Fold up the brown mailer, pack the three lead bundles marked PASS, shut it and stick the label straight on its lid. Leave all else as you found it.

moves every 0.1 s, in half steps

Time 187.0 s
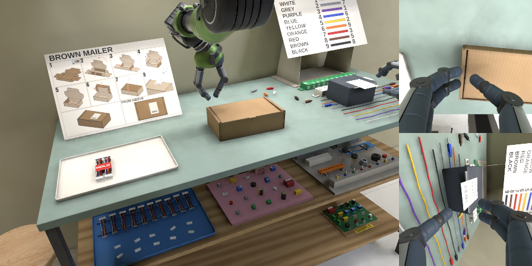C528 R650582475471547584485412544040t500471646i512528647m488528646e628512363 L507576465500600500597500525012t500515645i512486646m488486647e518505381

R478528516500502500500
R475530528t500505500i500495500m500495500
R477522535500502500500t500505500i500495500m500495500
R481510540t500505500i500495500m500495500
R483504541t500505500i500495500m500495500
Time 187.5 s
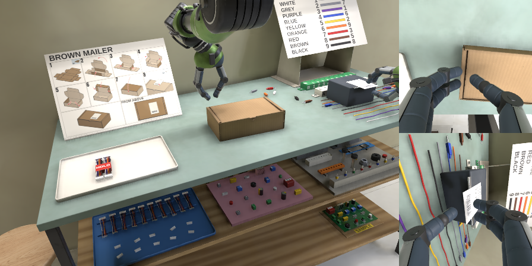C528 R646587481472547584485412545025t500478646i512521647m488521646e631513367 L507576465500600500597500525012t500515645i512486646m488486647e518505381

R489500530t500505500i500495500m500495500
Rt500505500i500495500m500495500
Rt500505500i500495500m500495500
Rt500505500i500495500m500495500
Rt500505500i500495500m500495500
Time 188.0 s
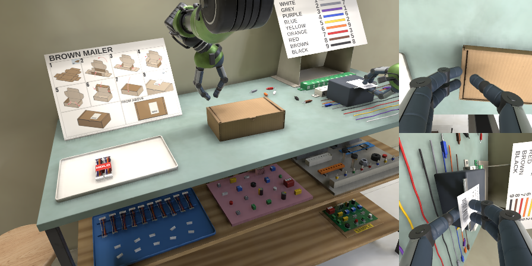C528 R644588485472547584485412545009t500487646i512513647m488513647e632514370 L507576465500600500597500525012t500515645i512486646m488486647e518505381

Rt500505500i500495500m500495500
Rt500505500i500495500m500495500
Rt500505500i500495500m500495500
Rt500505500i500495500m500495500
Rt500502499i500498499m500498499
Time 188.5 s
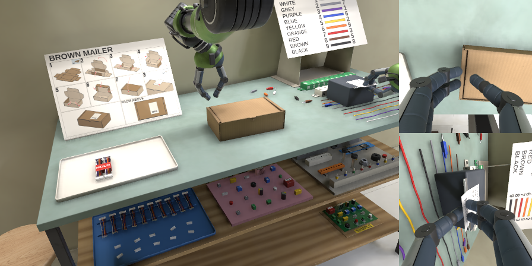C528 R644587485472547584485412545000t500492646i512508648m488508647e632514370 L507576465500600500597500525012t500515645i512486646m488486647e518505381

Rt500505497i500496498m500496498
Rt500508495i500494496m500494496
Rm500494497
hold
Rt500506497
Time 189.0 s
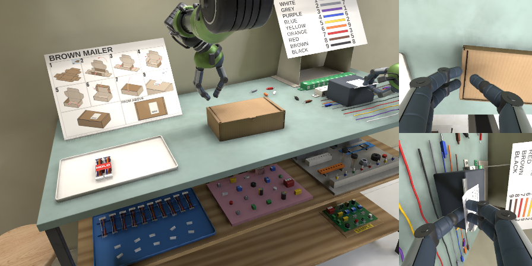C528 R644587485472547584485412544000t500493644i512508646m488508646e633514370 L507577465500600500597500525012t500515645i512486646m488486647e518505381

hold
R501490498t500510495i500490496m500490496
R499474502t500513493i500488494m500488494
R498458506m500488494
R496446511i500488495
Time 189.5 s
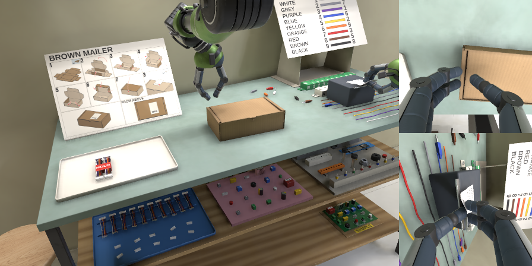C528 R644583486472547584485412545000t500495644i512507646m488507646e632514369 L507577466500600500597500525012t500515645i512486646m488486647e518505381

R495434515
R494424513m500489495
R484420510500502500500
R464424508496502499500
R433438513494502500500
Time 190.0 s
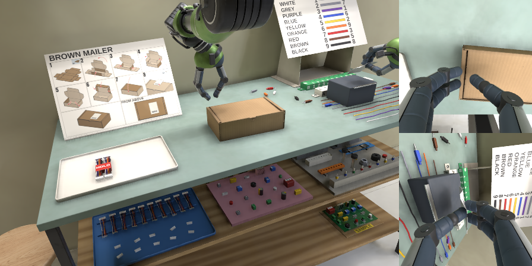C528 R640568489473548583485412546000t500495644i512507646m488507645e632513367 L507577465500600500597500525012t500515645i512486646m488486647e518505381

R399458523492504498500 L501498498
R370478527490504497500
R356490524493504496500
R351498514495504496500
R350500504497504495500
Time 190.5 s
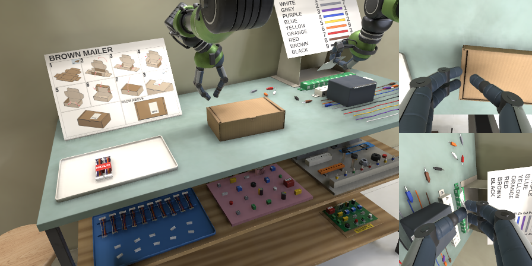C528 R613565494478554581484416551000t500495644i512507646m488507645e636514372 L507577466500600500597500525012t500515645i512486646m488486647e518505381

R350504491499504496500
R351506481503502497500
R352510471505502497500
R353512462507502498500
R355516453508500500500
